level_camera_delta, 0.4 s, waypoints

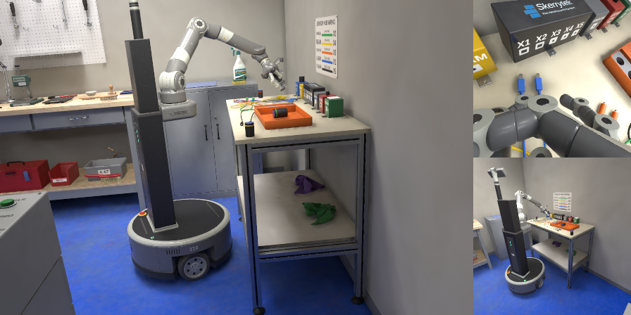R 242 328 2351, 43 75 -50, -53 -24 -81, 16, tips 0 -17 167, 30 -51 59, 0 22 178, -30 -52 58. Base. Camera 1274, -2 30 95, 100 8 0

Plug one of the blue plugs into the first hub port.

R513523504500500500499t500500500i500502496m500500500r500503496 B500500500
